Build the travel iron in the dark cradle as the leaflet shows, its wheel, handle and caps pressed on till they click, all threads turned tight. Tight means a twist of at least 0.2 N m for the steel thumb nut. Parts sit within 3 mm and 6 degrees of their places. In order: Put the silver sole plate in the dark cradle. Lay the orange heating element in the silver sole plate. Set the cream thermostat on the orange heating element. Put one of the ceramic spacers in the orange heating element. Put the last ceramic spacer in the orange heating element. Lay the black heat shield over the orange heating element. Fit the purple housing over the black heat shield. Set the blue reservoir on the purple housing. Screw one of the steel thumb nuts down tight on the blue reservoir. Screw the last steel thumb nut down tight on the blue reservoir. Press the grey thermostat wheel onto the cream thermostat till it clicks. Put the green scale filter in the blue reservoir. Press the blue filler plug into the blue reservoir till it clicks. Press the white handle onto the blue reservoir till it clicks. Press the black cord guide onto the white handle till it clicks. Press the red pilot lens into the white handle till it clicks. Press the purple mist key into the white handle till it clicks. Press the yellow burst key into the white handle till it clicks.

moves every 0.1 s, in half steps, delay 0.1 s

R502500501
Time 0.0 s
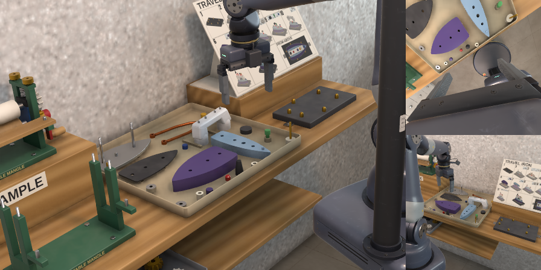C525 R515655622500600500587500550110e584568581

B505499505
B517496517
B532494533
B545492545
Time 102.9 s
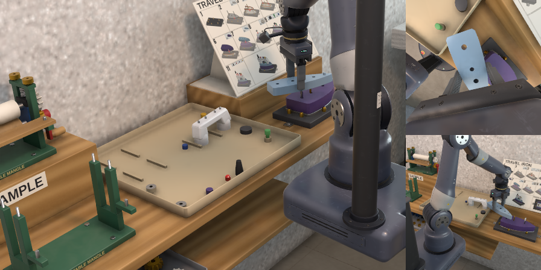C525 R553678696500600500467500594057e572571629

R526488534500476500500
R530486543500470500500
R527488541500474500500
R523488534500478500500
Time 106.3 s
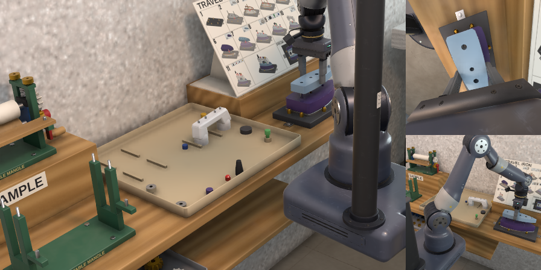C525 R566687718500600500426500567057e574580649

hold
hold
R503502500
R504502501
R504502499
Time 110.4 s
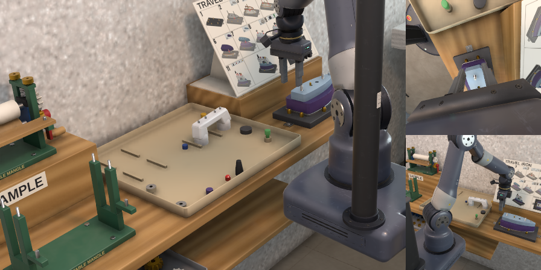C525 R547681700500600500426500567040e570573635

R423512425
R423514428
R423514428
R420514425
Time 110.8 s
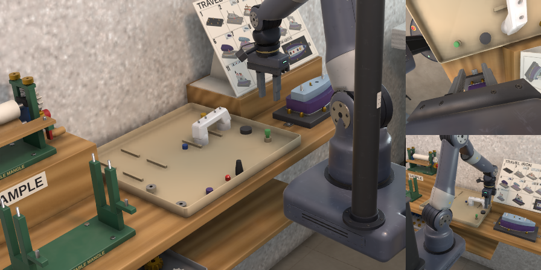C525 R530684683501600500426500567040e565572628

R421512423
R421514423
R421514426
R421514426
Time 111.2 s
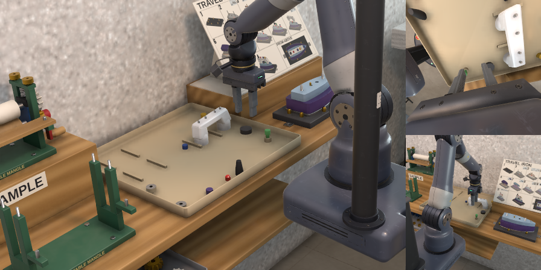C525 R513687666501600500426500567040e559572624

R423512428
R421512426
R420514428
R420514428
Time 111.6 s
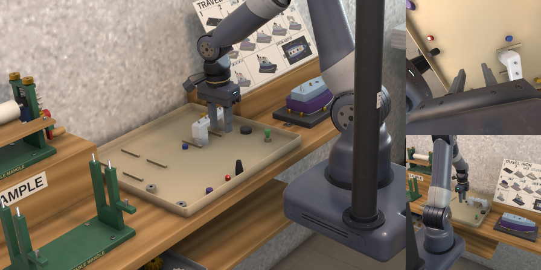C525 R496690650501600500426500567040e551573620

R420512425
R421512426
R421514426
R423514428
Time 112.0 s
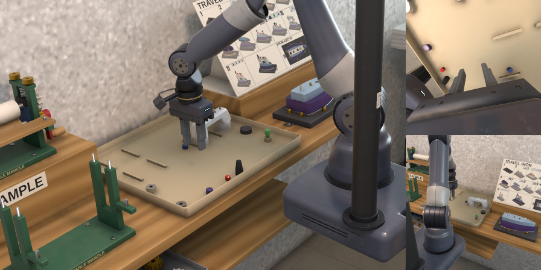C525 R478693633501600500426500567040e540577616

R423512428
R423512428
R424512429
R437510441
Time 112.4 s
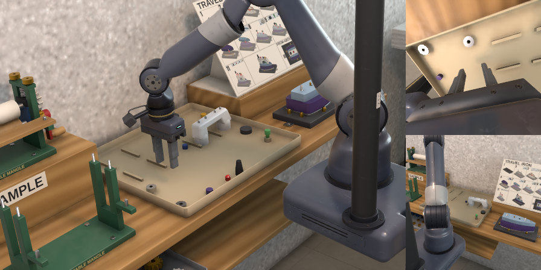C525 R461696617501600500426501567040e528583611

R458506460
R478502479
R491500492
hold
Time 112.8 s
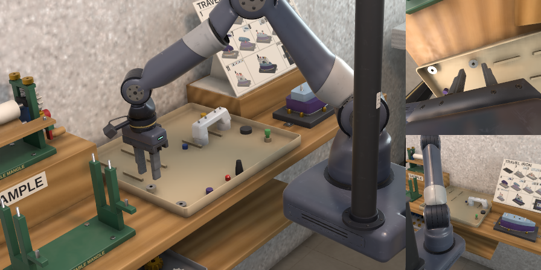C525 R453697609501600500426500567040e521588607

hold
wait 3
R504498501
hold
hold
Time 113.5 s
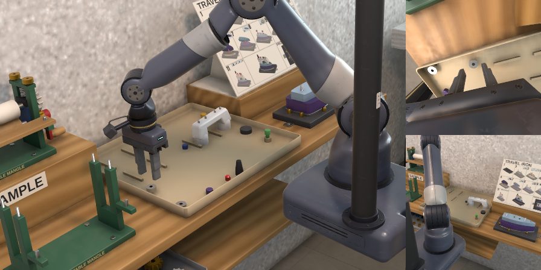C525 R453697610500600500426500567040e521588607

hold
R501514501
R501528501
R503532500
R504530501
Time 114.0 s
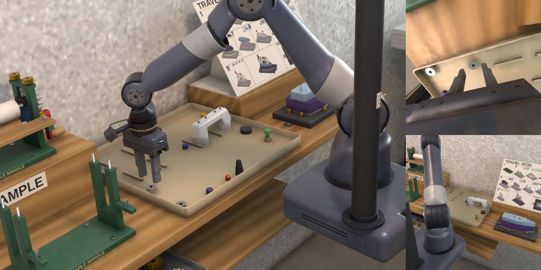C525 R453700610500600500426500567040e519589607

R503528500
R503522500
R503512500
R501504501
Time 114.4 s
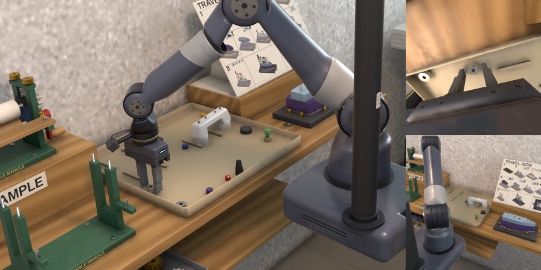C525 R453707610501600500426501567040e517592607

hold
hold
R503498500501500501476
hold
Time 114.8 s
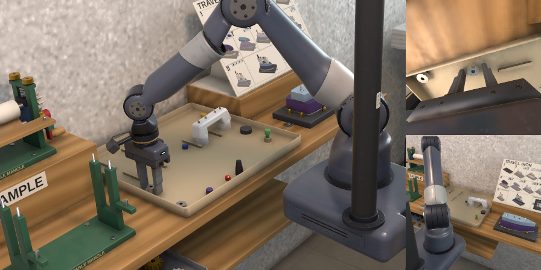C525 R453707610500600500426500567040e516592607

hold
hold
hold
hold
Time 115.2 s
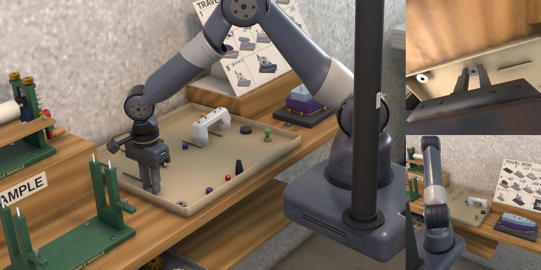C525 R453707610500600500426500567024e516592607

hold
R501498501500500500490
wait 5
R504482501
R511466508500498500500
R533460529500494500500
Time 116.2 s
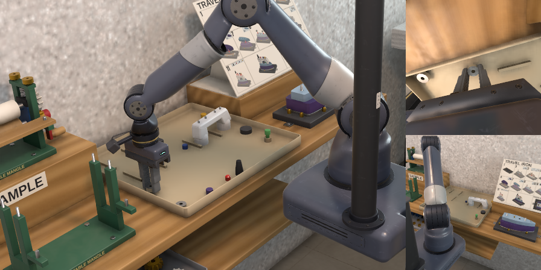C525 R453706610500600500426500567023e517591607

R556464552500492500500
R574472567500490500500
R583476575499488499500
R583478575499488499500
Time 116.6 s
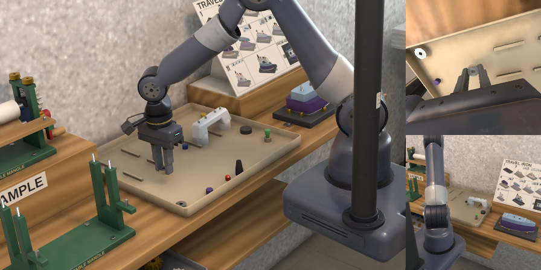C525 R464699620500600500422500562023e527584611

R585478577500488500500
R585480577501488499500
R585480577501488499500
R583480575501490499500
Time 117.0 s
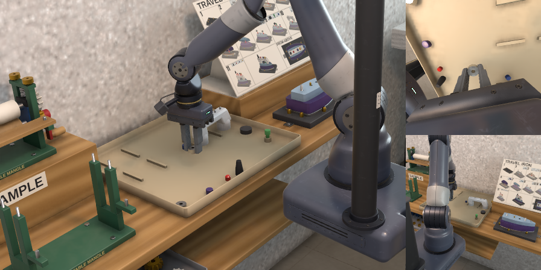C525 R482694637500600500416500555023e540577617

R585478577500490500500
R582478574500488500500
R582480577501488499500
R583480578501488499500
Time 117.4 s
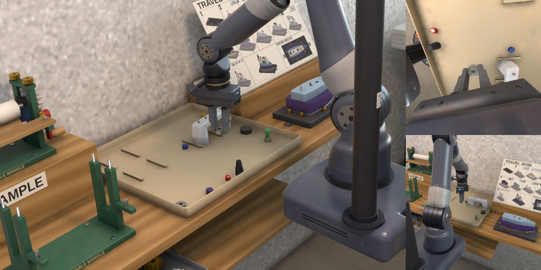C525 R499690653499600499412500548023e552573621

R582480577501488499500
R583478575501488499500
R583478575501488499500
R583480578500488500500
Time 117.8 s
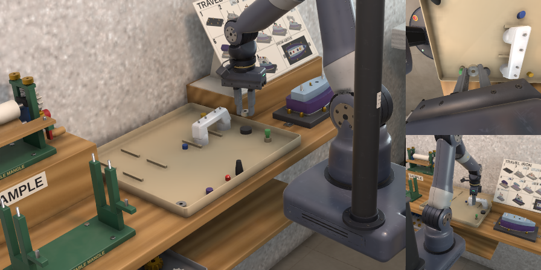C525 R517686670500600500408500540023e561571624

R580480578500488500500
R583480578501488499500
R582480577501490499500
R583480578501488499500
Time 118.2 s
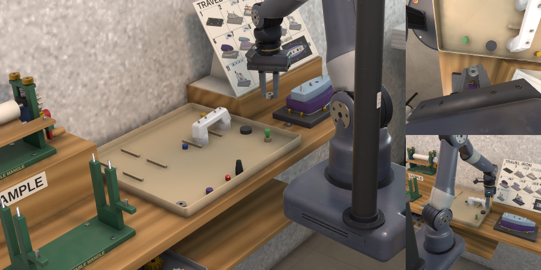C525 R535681687499600500405500531023e567571628

R580480575501488499500
R576482571501490499500
R563490559499492499500
R540506539500494500500
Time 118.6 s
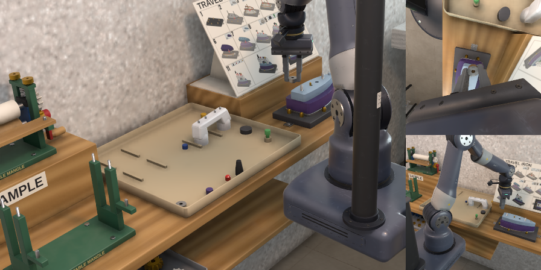C525 R552677703500600500403500523023e571573634

R519520518
R506516506
hold
hold
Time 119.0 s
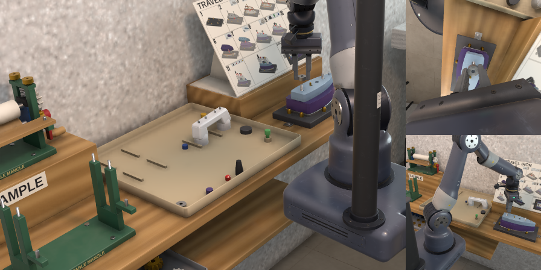C525 R558680708500600500402500520023e572575639

hold
hold
hold
R499500499
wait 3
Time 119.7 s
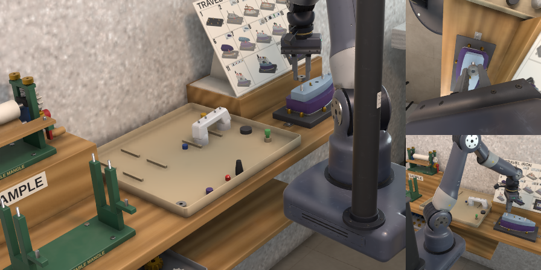C525 R557680708500600500402500520023e572575639

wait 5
R500508497
R500518497
R500522497
R500520500
R500518500
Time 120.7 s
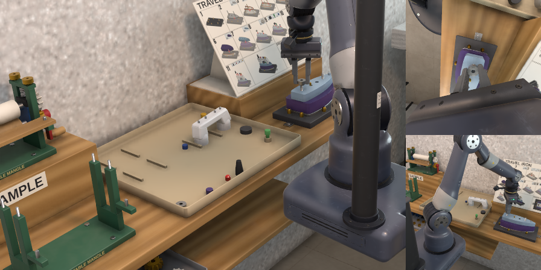C525 R557683708500600500402500520023e572575641

R500518500
hold
R500504497
hold
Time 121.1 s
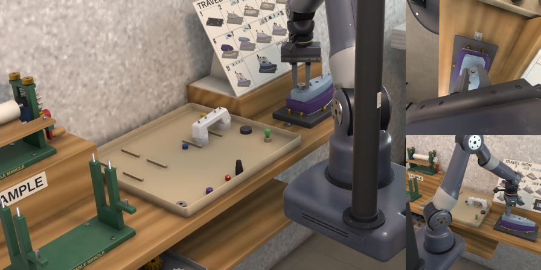C525 R557686708500600500402500520023e571576643

hold
R500504497499548499500
R500504497499596499500
R500504497500614500500
R500504497500618500500
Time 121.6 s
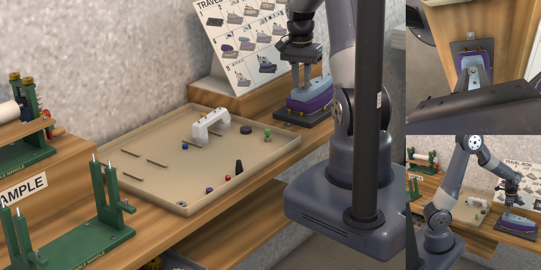C525 R557686708500600500420500560023e571576643

R499504499500620500500
R499504499500618500500
R499504499500616500500
R499504499500616500500
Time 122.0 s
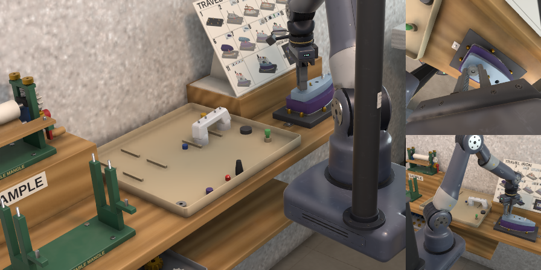C525 R557686708500600500496500600023e571576643

R500504500500618500500
R499504501500616500500
R499504501500616500500
R499504501500620500500
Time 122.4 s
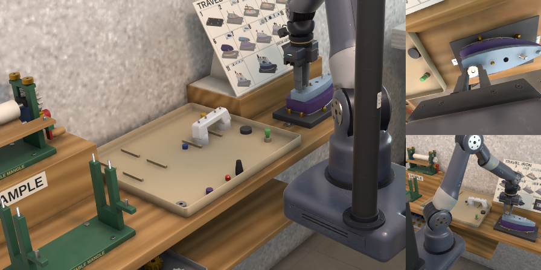C525 R557686708500600500573500568023e571576643

R499504501500618500500
R500504503500618500500
R500504503500616500500
R501504501500618500500
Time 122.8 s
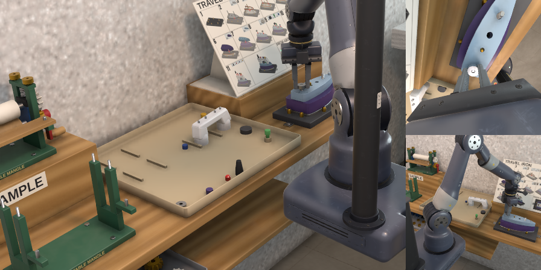C525 R557686708500600500599500487023e571576643

R501504501501618499500
R501504501501620499500
R501504501500616500500
R501504501500618500500
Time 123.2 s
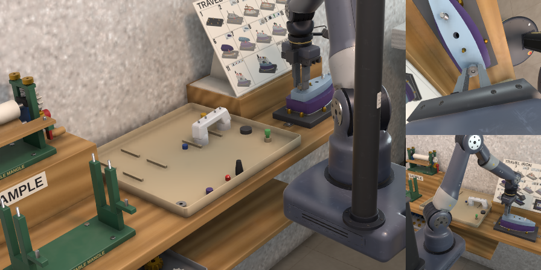C525 R557686708500600500554500416023e571576643

R503504500501620499500
R503504500501618499500
R503504500500618500500
R503504500500610500500
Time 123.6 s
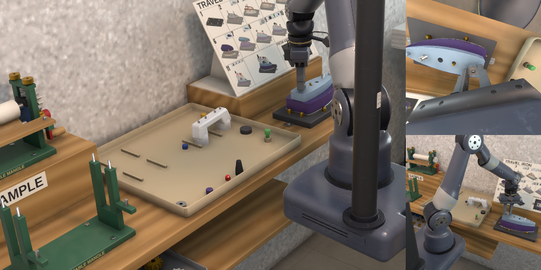C525 R557686708500600500469500405023e571576643

R503504500501568499500
hold
R503504497500504500500
hold
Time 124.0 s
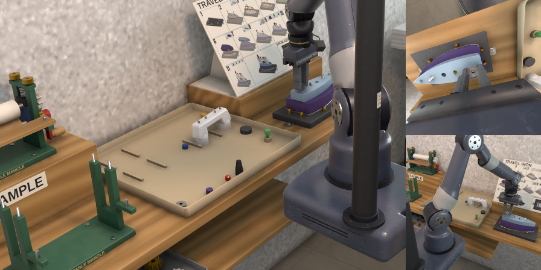C525 R557686708500600500434500425023e571576643

hold
R503504497500500500510
hold
hold
hold
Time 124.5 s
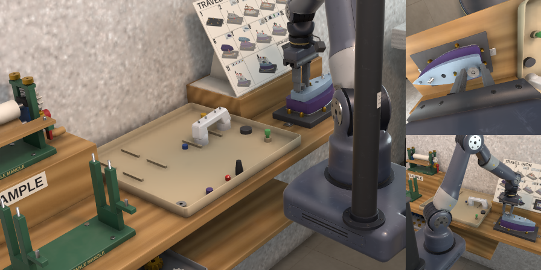C525 R557687708500600500434500425033e571576643

R500498500500494500500
R500498500500452500500
R500500500500408500500
R501500499500390500500
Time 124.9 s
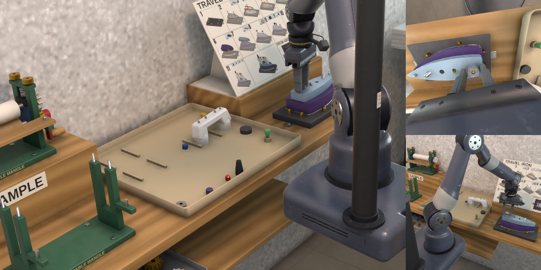C525 R557687708500600500455500411033e571576643

R501498499500386500500
R500498500500384500500
R500498500500382500500
R501500499500384500500
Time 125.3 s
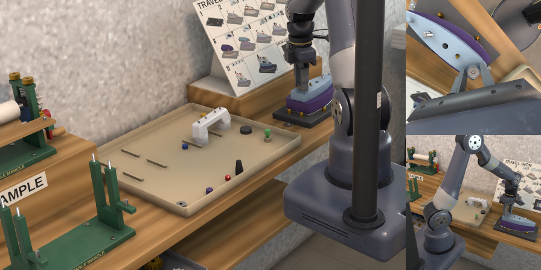C525 R557687708500600500538500408033e571576643

R501500499500384500500
R500498500500386500500
R500498500500384500500
R501498499500382500500
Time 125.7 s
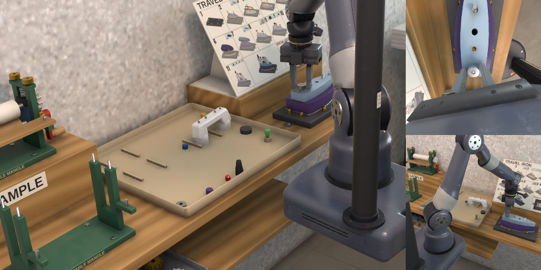C525 R557687708500600500595500469033e571576643

R501500499500382500500
R501500499499384499500
R500500500499382499500
R500498500500384500500
